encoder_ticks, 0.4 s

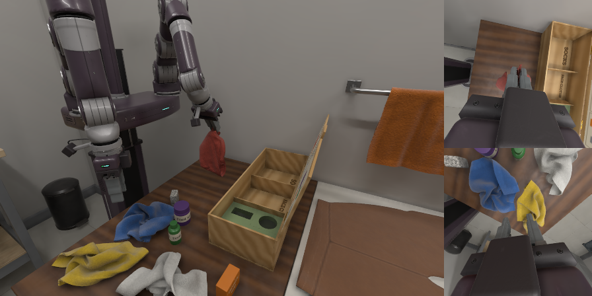R joints 25 42 -3 134 1 6 -72, 333 -319 191, 0 0 -100, 71 -70 0, 36. L joints -35 49 -13 113 147 -56 -30, 399 75 270, 1 56 -83, 100 0 1, 8. Torso joints 838. Base. Camera 813 -585 532, -46 79 -41, 87 50 -1
2338,2531,2009,3576,2061,2122,1227,36,1649,2609,1903,3331,3715,1408,1712,8,838,0,0,2048

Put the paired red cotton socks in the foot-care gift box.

2337,2531,2009,3576,2061,2122,1228,36,1630,2674,1925,3287,3729,1469,1738,5,838,0,0,2048
